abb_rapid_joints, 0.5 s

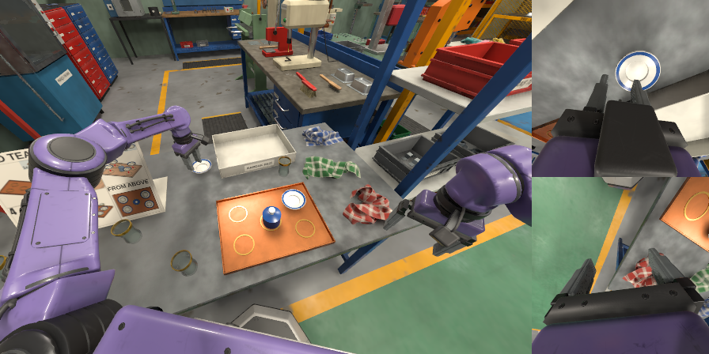R joints 158 79 40 131 69 118 -145, 361 -299 991, 0 0 -100, 45 89 0, 94. L joints 113 38 38 57 -28 -85 106, 624 410 868, 0 0 -100, 98 -21 0, 43. Torso joints 681. Base. Head 10 48. Camera 128 13 1396, 66 11 -74, 17 -99 0
T_ROB_R: MoveAbsJ [157.9,79.1,39.7,131.4,69.1,118.2,-145.0], vmax, fine, tool0;
T_ROB_R: g_MoveTo 94.0;
T_ROB_L: MoveAbsJ [112.7,37.7,37.7,56.7,-28.0,-84.6,106.2], vmax, fine, tool0;
T_ROB_L: g_MoveTo 42.7;
Set_torso [681.4];
Set_base [0.0,0.0,0.0];
Set_head [9.6,47.9];

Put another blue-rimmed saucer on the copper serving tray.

T_ROB_L: MoveAbsJ [110.9,37.1,38.0,54.1,-27.5,-84.4,104.8], vmax, fine, tool0;
